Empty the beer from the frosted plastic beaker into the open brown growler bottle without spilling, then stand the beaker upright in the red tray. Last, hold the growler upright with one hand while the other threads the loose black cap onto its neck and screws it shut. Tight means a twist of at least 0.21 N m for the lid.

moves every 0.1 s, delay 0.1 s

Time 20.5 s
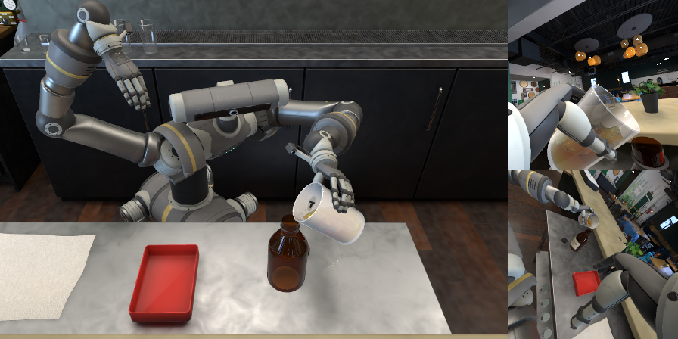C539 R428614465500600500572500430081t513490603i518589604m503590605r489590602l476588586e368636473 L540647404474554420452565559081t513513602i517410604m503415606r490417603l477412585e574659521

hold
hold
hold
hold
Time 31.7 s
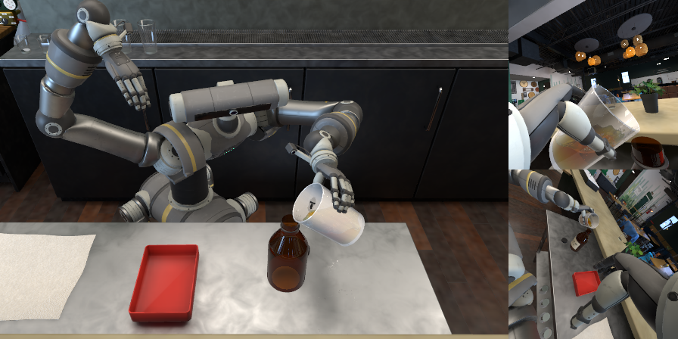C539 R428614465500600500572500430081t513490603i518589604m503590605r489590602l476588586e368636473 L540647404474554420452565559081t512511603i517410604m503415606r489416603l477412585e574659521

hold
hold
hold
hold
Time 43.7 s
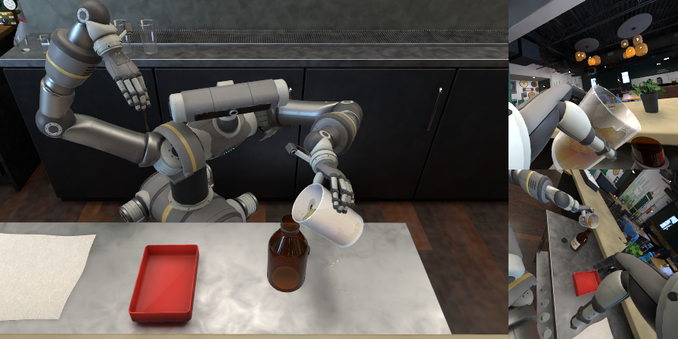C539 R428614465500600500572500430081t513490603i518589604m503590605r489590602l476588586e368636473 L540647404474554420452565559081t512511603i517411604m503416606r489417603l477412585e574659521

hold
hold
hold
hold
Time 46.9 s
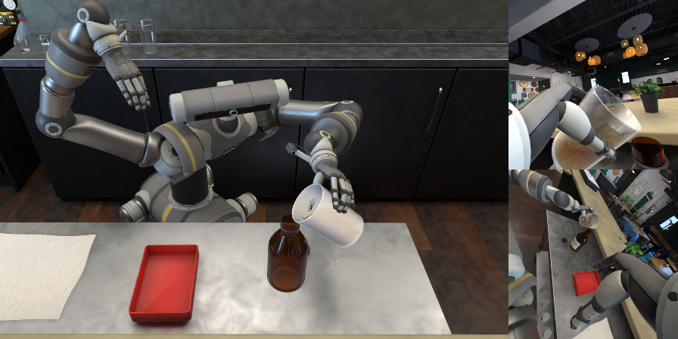C539 R428614465500600500572500430081t513490603i518589604m503590605r489590602l476588586e368636473 L540647404474554420452565559081t512511603i517411604m504415606r490416603l477412585e574659521

hold
hold
hold
hold
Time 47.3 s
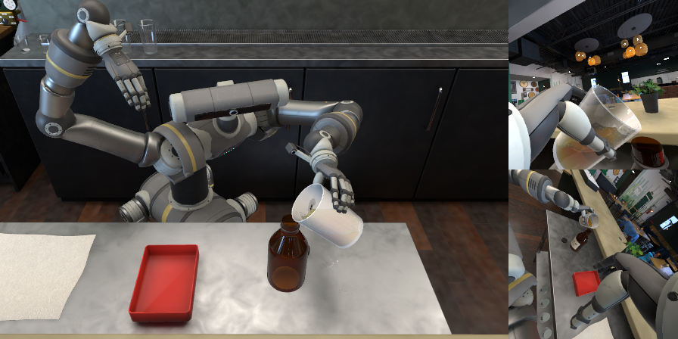C539 R428614465500600500572500430081t513490603i518589604m503590605r489590602l476588586e368636473 L540647404474554420452565559081t512511603i517411604m504415606r490416603l477412585e574659521

Lt501471504m500513500r499503501
hold
hold
hold
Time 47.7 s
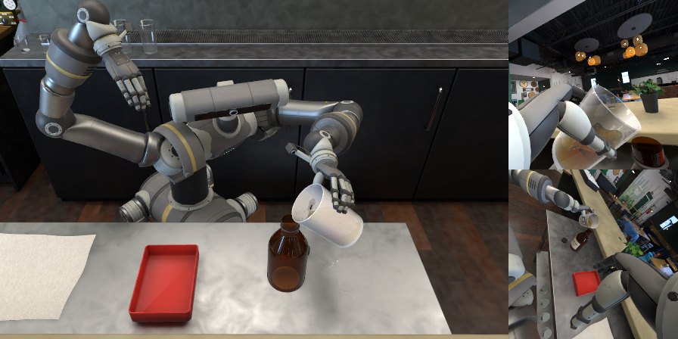C539 R428614465500600500572500430081t513490603i518589604m503590605r489590602l476588586e368636473 L540647404474554420452565559081t513511603i517411604m503416606r489417604l477412585e574659521

Lt500470504r501501500
hold
hold
hold
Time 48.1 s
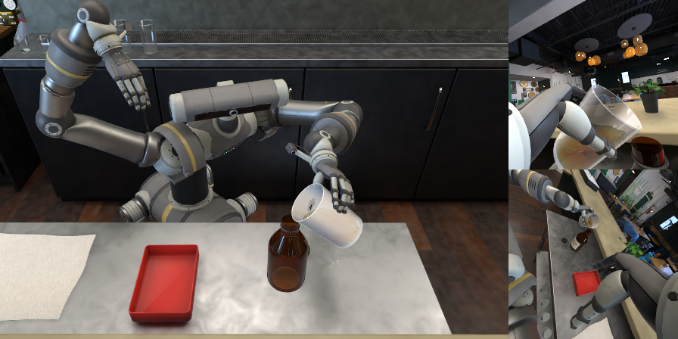C539 R428614465500600500572500430081t513490603i518589604m503590605r489590602l476588586e368636473 L540647404474554420452565559081t513511603i517410604m503415606r489416604l477412585e574659521

hold
Lt499471504i501509503r500502500
hold
hold
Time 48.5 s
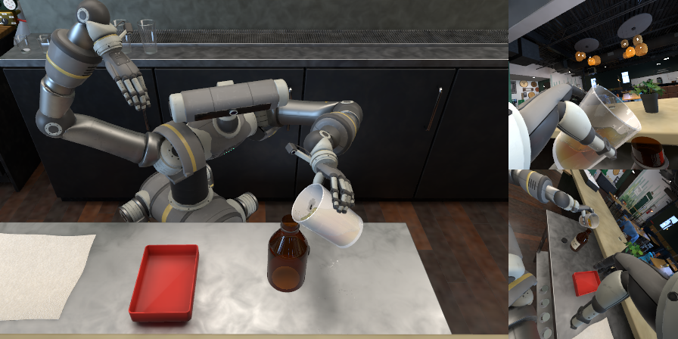C539 R428614465500600500572500430081t513490603i518589604m503590605r489590602l476588586e368636473 L540647404474554420452565559081t513511603i517410604m503415606r489416603l477412585e574659521

hold
Lt498471504i501509503r500503501
hold
hold
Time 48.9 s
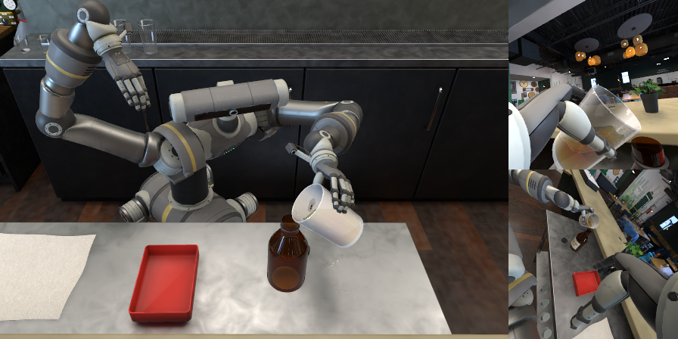C539 R428614465500600500572500430081t513490603i518589604m503590605r489590602l476588586e368636473 L540647404474554420452565559081t512511603i517410604m503415606r489416604l477412585e574659521

hold
hold
hold
hold
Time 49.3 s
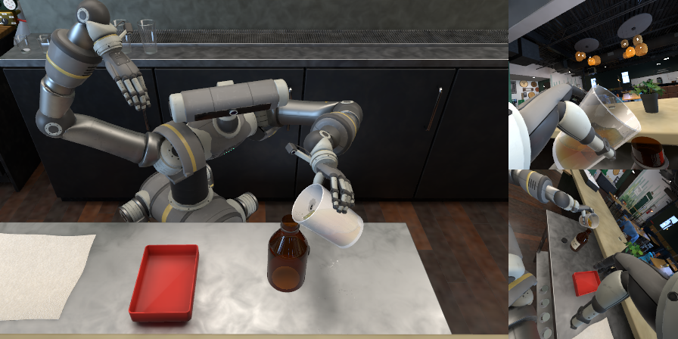C539 R428614465500600500572500430081t513490603i518589604m503590605r489590602l476588586e368636473 L540647404474554420452565559081t512511603i517410604m503415606r489416604l477412585e574659521

L500499500499501500500
L500499499498502500500
L500499497498504501500t501471504m500513500r500502500
L500499495498506502500
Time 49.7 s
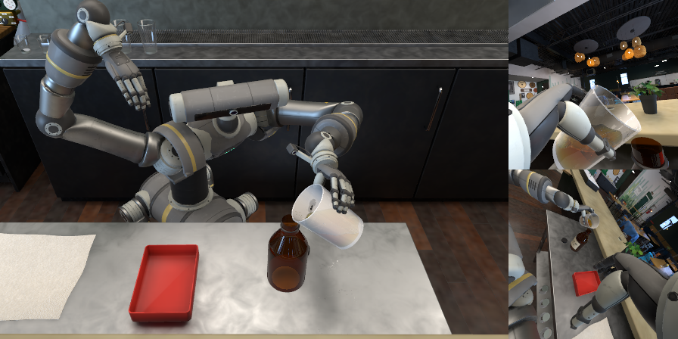C539 R428614465500600500572500430081t513490603i518589604m503590605r489590602l476588586e368636473 L539647403472553420453566559081t511511603i517411604m503415606r489416604l477412585e574660521

L500499493497508503500
L499500491496510504500
L500500490495511505500
L500499490495511505500
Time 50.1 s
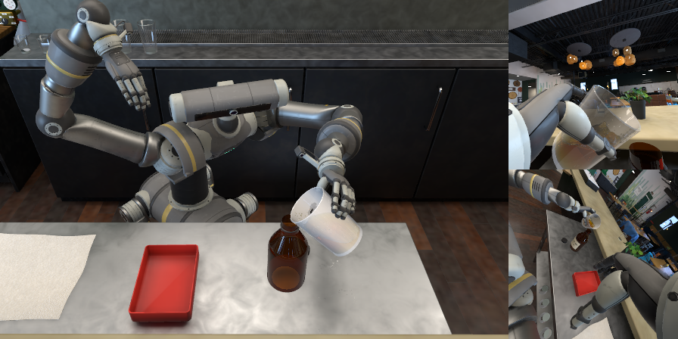C539 R428614465500600500572500430081t513490603i518589604m503590605r489590602l476588586e368636473 L539647400459547422458566562081t512511603i517410604m503415606r489416603l477412585e574662520

L500499490495510504500
L499499490495510504500
L499499490495511505500
L500498490495511505500
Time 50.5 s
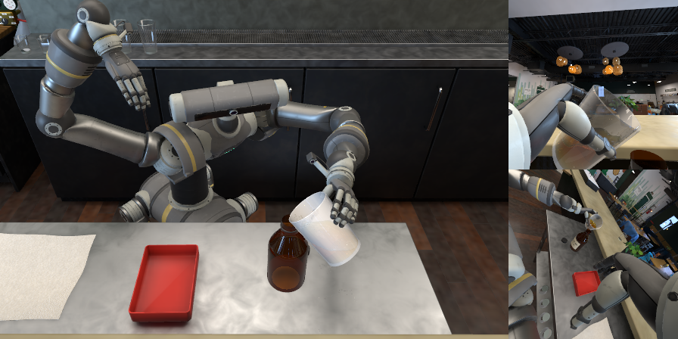C539 R428614465500600500572500430081t513490603i518589604m503590605r489590602l476588586e368636473 L538647395443538427463568563081t512511603i517410604m503415606r489416603l477412585e572662517

L499499491496510504500
L499499492496509504500
L500499493496507503500
L500499494497505502500
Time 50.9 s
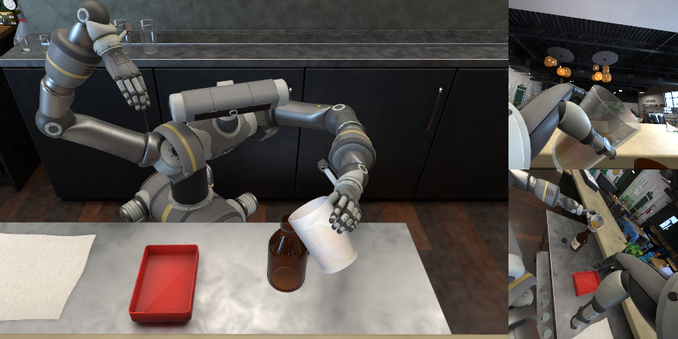C539 R428614465500600500572500430081t513490603i518589604m503590605r489590602l476588586e368636473 L538646391431529434468570564081t512511603i517410604m503415606r489416603l477412585e567658512

L500499496498504501500
L500499498499502501500
Lt499471504r501503500
hold
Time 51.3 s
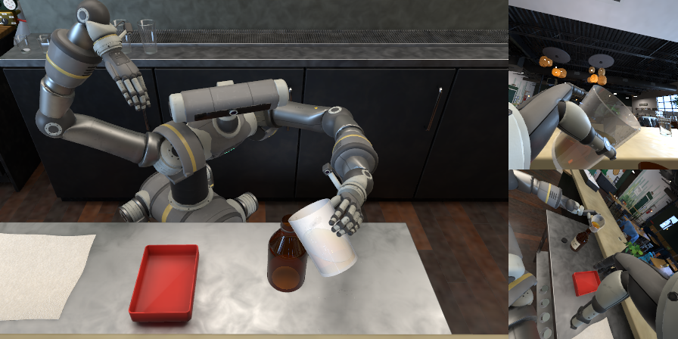C539 R428614465500600500572500430081t513490603i518589604m503590605r489590602l476588586e368636473 L538646390427526437470571564081t512511603i517410604m503415606r489416603l477412585e565658509

hold
hold
L499500501499501499500
L499500502498501499500
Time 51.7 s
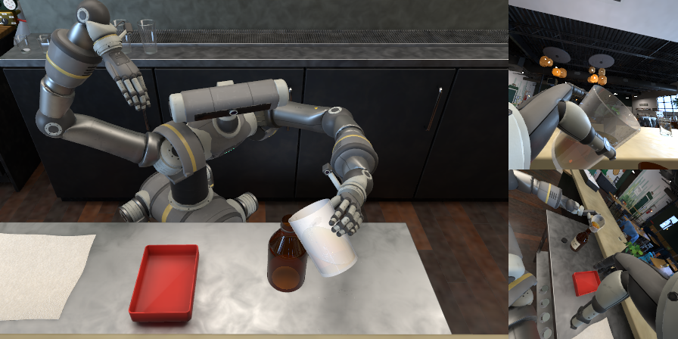C539 R428614465500600500572500430081t513490603i518589604m503590605r489590602l476588586e368636473 L538646390427526437470571564081t512511603i517411604m503415606r489416603l477412585e565658509

L498500502496500498500
L498500503495500497500m501513500r500504501
L498501504495501496500
L498501504495501496500
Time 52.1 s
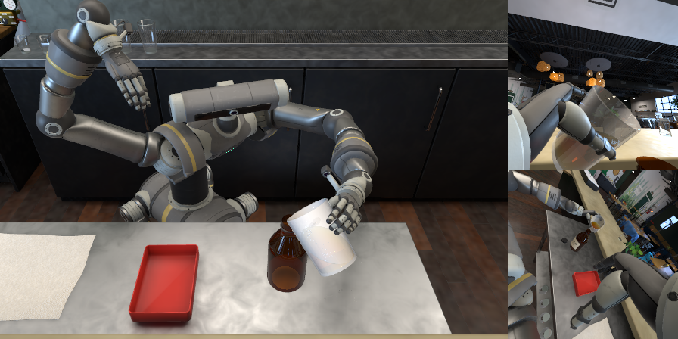C539 R428614465500600500572500430081t513490603i518589604m503590605r489590602l476588586e368636473 L537647391427525436473575560081t512511603i517411604m503415606r489417603l477412585e566660509

L498501503495501497500
L498500502496501498500
L499500502497500498500
L499500502498500499500
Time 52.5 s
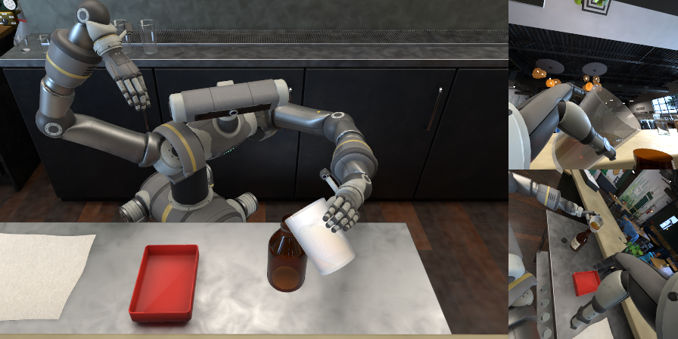C539 R428614465500600500572500430081t513490603i518589604m503590605r489590602l476588586e368636473 L536648392428525435478580556081t512511603i517411604m503415606r489417603l477412585e566663509

hold
L500499500
hold
hold
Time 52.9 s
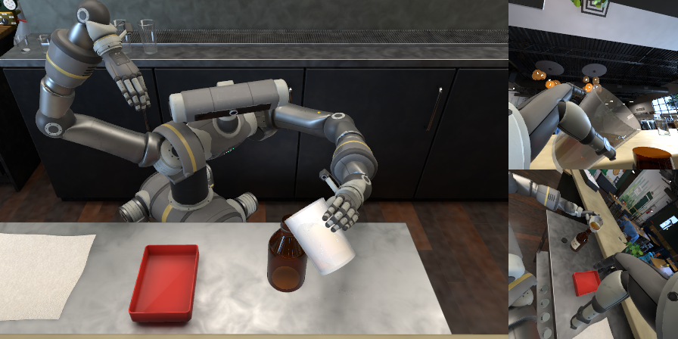C539 R428614465500600500572500430081t513490603i518589604m503590605r489590602l476588586e368636473 L536648392428524435478581555081t512511603i517411604m503415606r489417603l477412585e567664509

hold
hold
hold
hold
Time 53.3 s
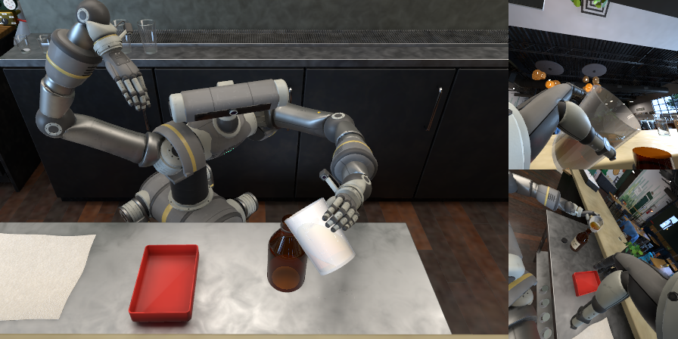C539 R428614465500600500572500430081t513490603i518589604m503590605r489590602l476588586e368636473 L536648392428525435478581555081t512511603i517411604m503415606r489417603l477412585e567664509

hold
hold
hold
hold
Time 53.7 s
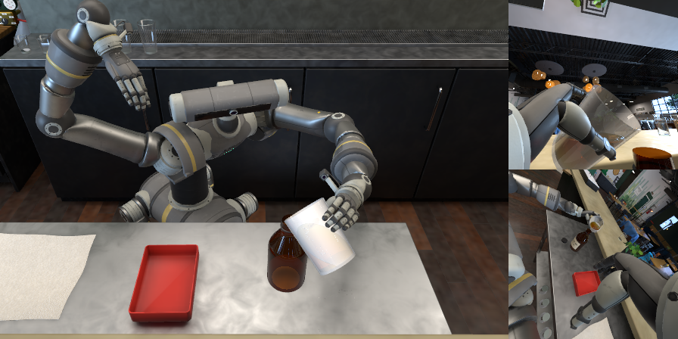C539 R428614465500600500572500430081t513490603i518589604m503590605r489590602l476588586e368636473 L536648392428525435478581555081t512511603i517411604m503415606r489417603l477412585e567663509

hold
hold
hold
hold
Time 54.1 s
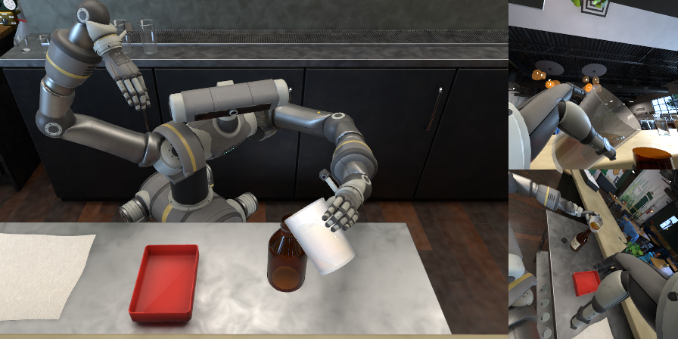C539 R428614465500600500572500430081t513490603i518589604m503590605r489590602l476588586e368636473 L536648392428525435478581555081t512511603i517411604m503415606r489417603l477412585e567663509

hold
hold
hold
hold
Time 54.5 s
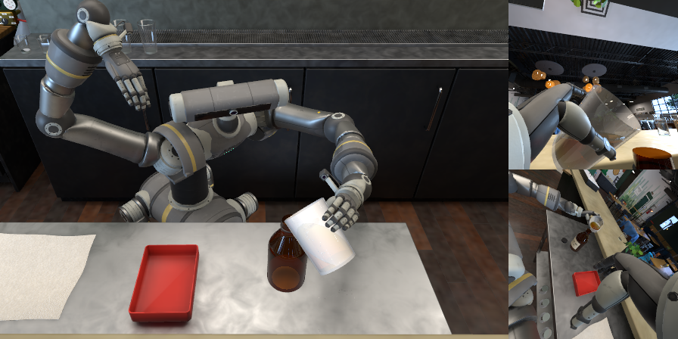C539 R428614465500600500572500430081t513490603i518589604m503590605r489590602l476588586e368636473 L536648392428525435478581555081t512511603i517411604m503415606r489417603l477412585e567663509

Lt500472504i499509503r500503500
hold
hold
hold
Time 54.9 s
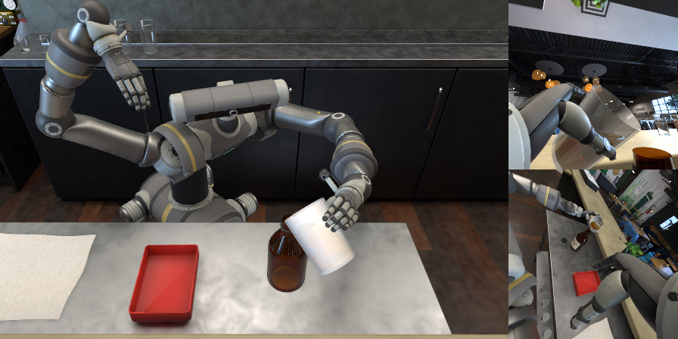C539 R428614465500600500572500430081t513490603i518589604m503590605r489590602l476588586e368636473 L536648392428525435478581555081t512511603i516411604m503415606r489417603l477412585e567663509

Lr501504501
hold
hold
hold
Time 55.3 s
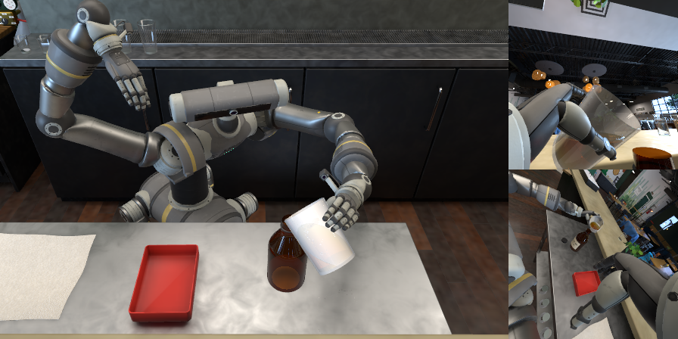C539 R428614465500600500572500430081t513490603i518589604m503590605r489590602l476588586e368636473 L536648392428525435478581555081t512511603i516411604m503415606r489417603l477412585e567663509

hold
hold
hold
hold
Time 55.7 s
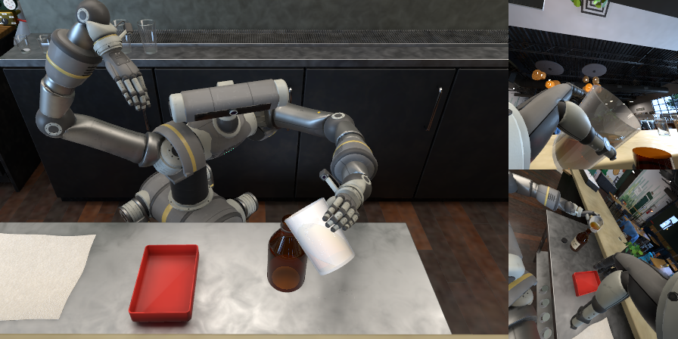C539 R428614465500600500572500430081t513490603i518589604m503590605r489590602l476588586e368636473 L536648392428525435478581555081t513511603i516411604m503415606r489417603l477412585e567663509

hold
hold
hold
hold
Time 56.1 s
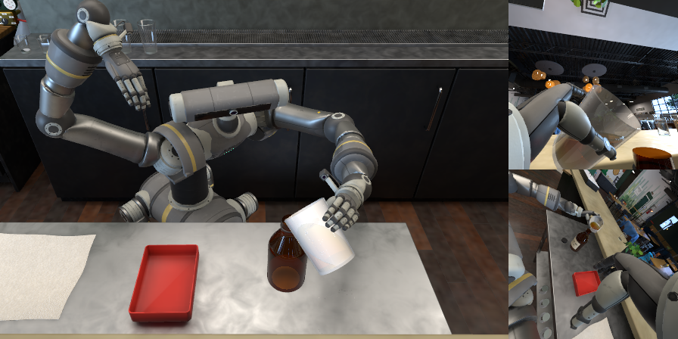C539 R428614465500600500572500430081t513490603i518589604m503590605r489590602l476588586e368636473 L536648392428525435478581555081t513511603i516411604m503415606r489417603l477412585e567663509

Lt498472504i501509503r500503500
hold
hold
hold
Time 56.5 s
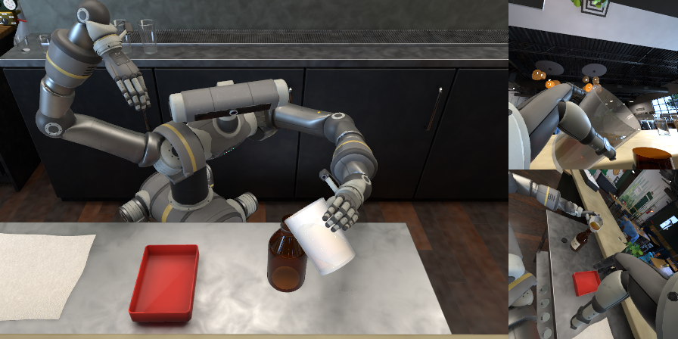C539 R428614465500600500572500430081t513490603i518589604m503590605r489590602l476588586e368636473 L536648392428525435478581555081t512511603i517411604m503415606r489417603l477412585e567663509

hold
hold
hold
hold
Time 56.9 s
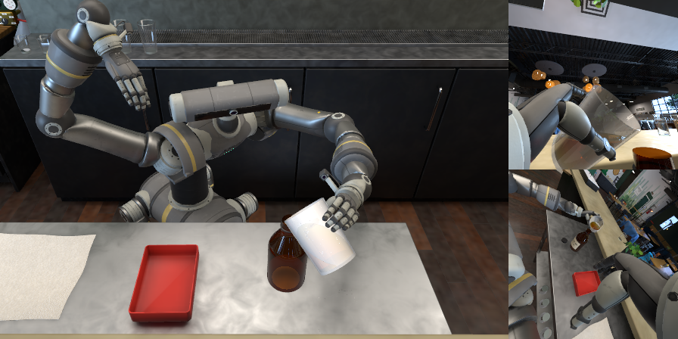C539 R428614465500600500572500430081t513490603i518589604m503590605r489590602l476588586e368636473 L536648392428525435478581555081t512511603i517411604m503415606r489417603l477412585e567663509

hold
hold
hold
hold
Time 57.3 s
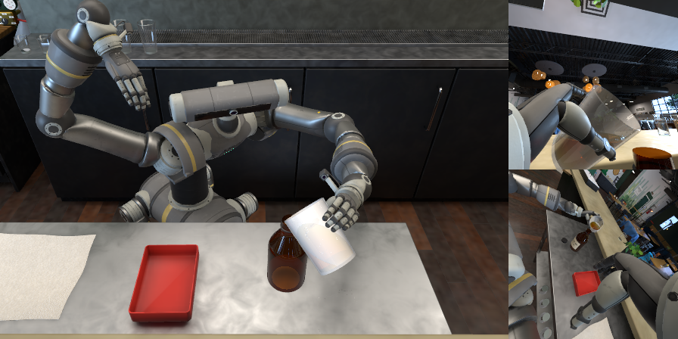C539 R428614465500600500572500430081t513490603i518589604m503590605r489590602l476588586e368636473 L536648392428525435478581555081t512511603i517411604m503415606r489417603l477412585e567663509

hold
hold
Lt500472504r500504501
hold
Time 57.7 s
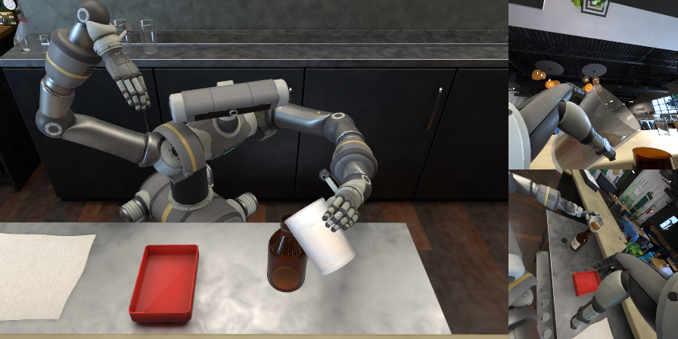C539 R428614465500600500572500430081t513490603i518589604m503590605r489590602l476588586e368636473 L536648392428525435478581555081t512511603i517411604m503415606r489417603l477412585e567663509

hold
hold
hold
hold
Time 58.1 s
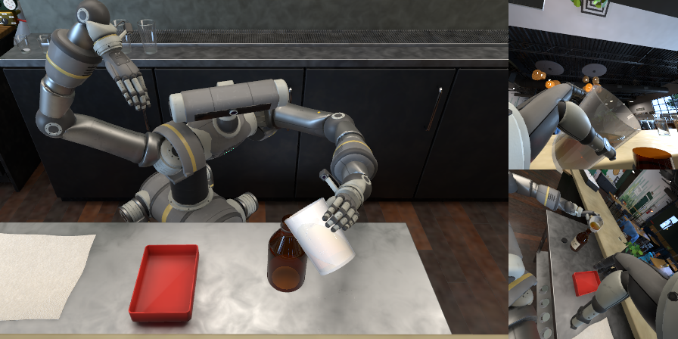C539 R428614465500600500572500430081t513490603i518589604m503590605r489590602l476588586e368636473 L536648392428525435478581555081t512511603i517411604m503415606r489417603l477412585e567663509

hold
hold
hold
hold
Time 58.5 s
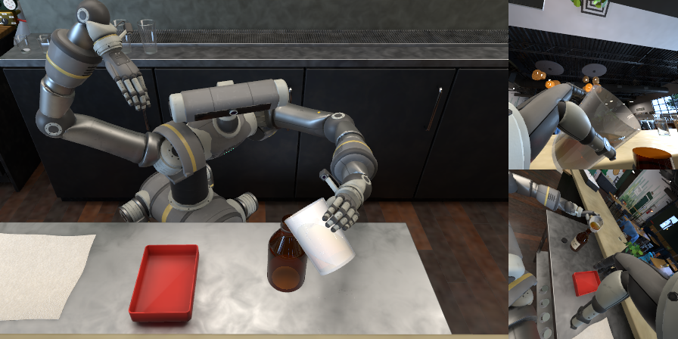C539 R428614465500600500572500430081t513490603i518589604m503590605r489590602l476588586e368636473 L536648392428525435478581555081t512511603i517411604m503415606r489417603l477412585e567663509

hold
hold
hold
hold
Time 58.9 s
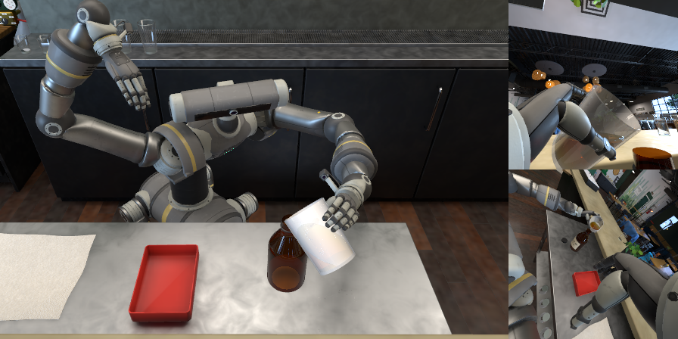C539 R428614465500600500572500430081t513490603i518589604m503590605r489590602l476588586e368636473 L536648392428525435478581555081t512511603i517411604m503415606r489417603l477412585e567663509

hold
hold
hold
hold
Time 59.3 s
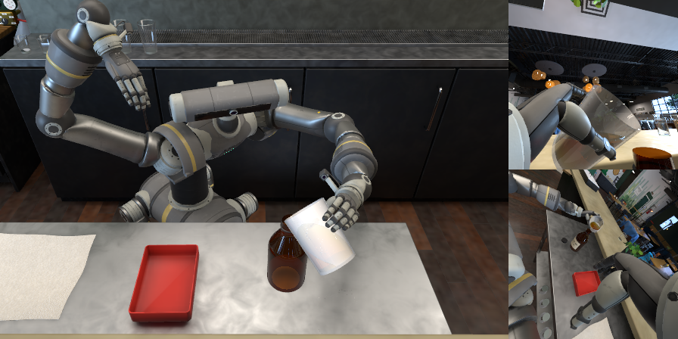C539 R428614465500600500572500430081t513490603i518589604m503590605r489590602l476588586e368636473 L536648392428525435478581555081t512511603i517411604m503415606r489417603l477412585e567663509

hold
hold
hold
hold
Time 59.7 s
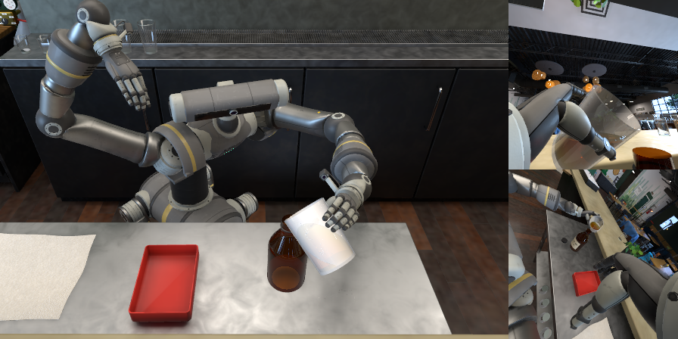C539 R428614465500600500572500430081t513490603i518589604m503590605r489590602l476588586e368636473 L536648392428525435478581555081t512511603i517411604m503415606r489417603l477412585e567663509

hold
hold
hold
hold
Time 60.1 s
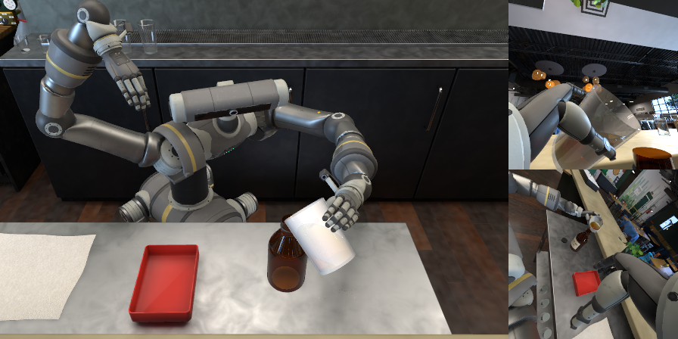C539 R428614465500600500572500430081t513490603i518589604m503590605r489590602l476588586e368636473 L536648392428525435478581555081t512511603i517411604m503415606r489417603l477412585e567663509

hold
hold
hold
hold
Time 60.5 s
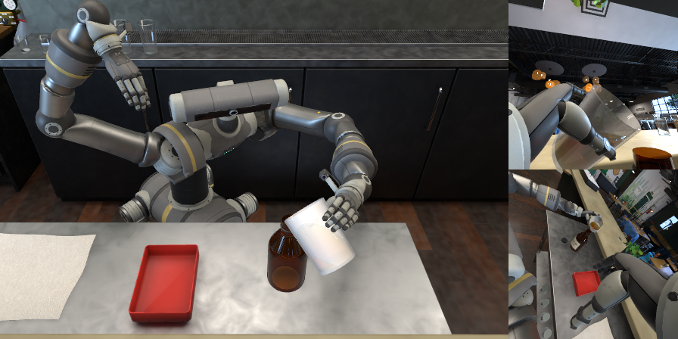C539 R428614465500600500572500430081t513490603i518589604m503590605r489590602l476588586e368636473 L536648392428525435478581555081t512511603i517411604m503415606r489417603l477412585e567663509

hold
hold
hold
hold
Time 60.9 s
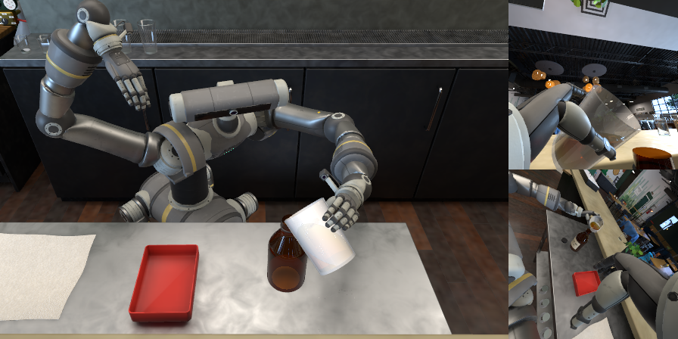C539 R428614465500600500572500430081t513490603i518589604m503590605r489590602l476588586e368636473 L536648392428525435478581555081t512511603i517411604m503415606r489417603l477412585e567663509

hold
hold
hold
hold
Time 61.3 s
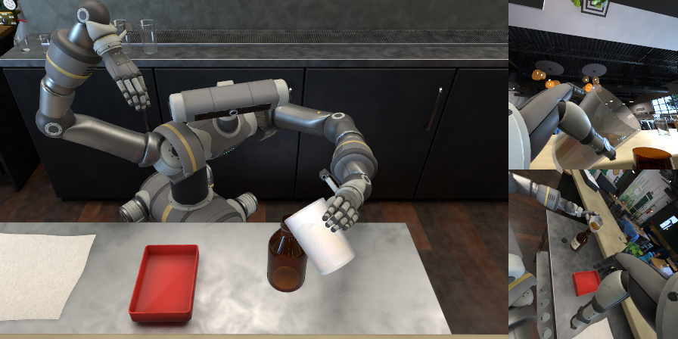C539 R428614465500600500572500430081t513490603i518589604m503590605r489590602l476588586e368636473 L536648392428525435478581555081t512511603i517411604m503415606r489417603l477412585e567663509

hold
hold
hold
hold
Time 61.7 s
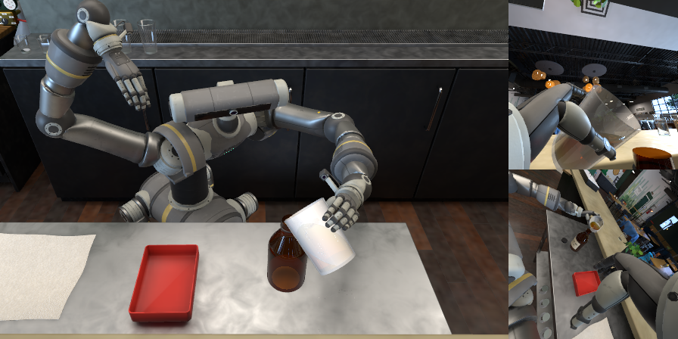C539 R428614465500600500572500430081t513490603i518589604m503590605r489590602l476588586e368636473 L536648392428525435478581555081t512511603i517411604m503416606r489417603l477412585e567663509

Lt498473504m500513500r501504501
hold
hold
hold
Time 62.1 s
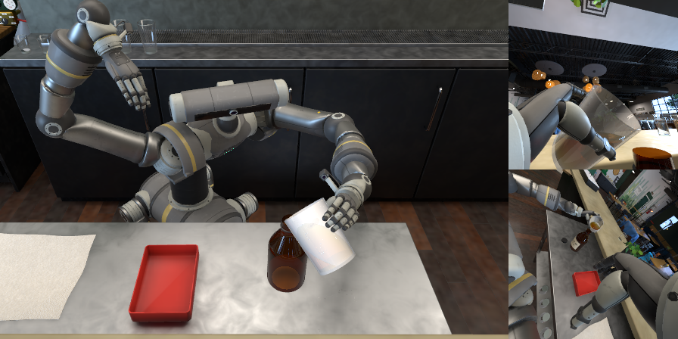C539 R428614465500600500572500430081t513490603i518589604m503590605r489590602l476588586e368636473 L536648392428525435478581555081t512511603i517411604m503416606r489417604l477412585e567663509

hold
hold
hold
hold
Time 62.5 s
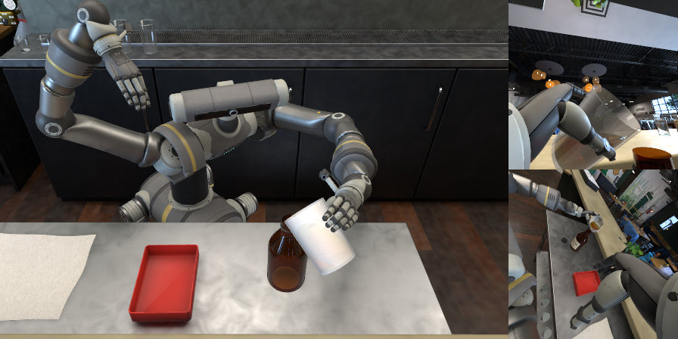C539 R428614465500600500572500430081t513490603i518589604m503590605r489590602l476588586e368636473 L536648392428525435478581555081t511511603i517411604m503416606r489417604l477412585e567663509

Lt500473504r501503500
hold
hold
hold
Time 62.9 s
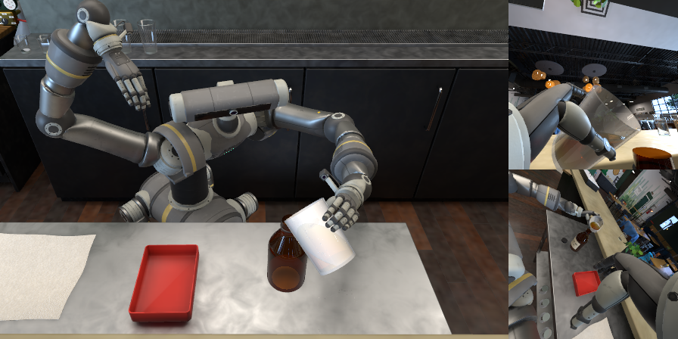C539 R428614465500600500572500430081t513490603i518589604m503590605r489590602l476588586e368636473 L536648392428525435478581555081t512511603i517411604m503416606r489417603l477412585e567663509

hold
hold
hold
hold
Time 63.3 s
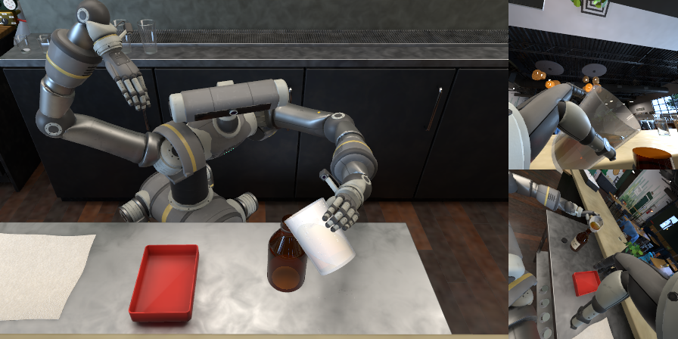C539 R428614465500600500572500430081t513490603i518589604m503590605r489590602l476588586e368636473 L536648392428525435478581555081t512511603i517411604m503416606r490417603l477412585e567663509

hold
hold
hold
Lm501513500r500504501
